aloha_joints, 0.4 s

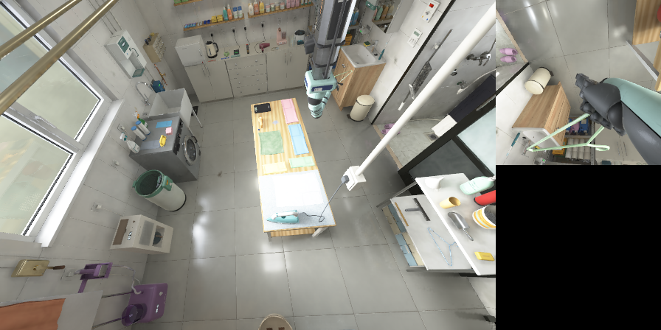R joints 34 26 103 3 -78 -169, 543 -400 1179, 73 -68 -4, 10 16 -98, 0, tips 55 100 78, 22 54 76, 5 52 80, -12 52 76, -29 49 70. Torso joints 403. Base. Camera -1158 403 2382, 52 12 -84, 0 -99 -14
[0.590, 0.452, 1.801, 0.057, -1.354, -2.951, 0.00, 0.055, 0.100, 0.078, 0.022, 0.054, 0.076, 0.005, 0.052, 0.080, -0.012, 0.052, 0.076, -0.029, 0.049, 0.070, 0.403, 0.000, 0.000, 0.000]

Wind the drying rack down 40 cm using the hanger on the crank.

[0.591, 0.451, 1.802, 0.044, -1.353, -2.941, 0.00, 0.055, 0.100, 0.078, 0.022, 0.053, 0.077, 0.005, 0.052, 0.081, -0.012, 0.052, 0.075, -0.029, 0.049, 0.070, 0.403, -0.013, 0.046, 0.231]
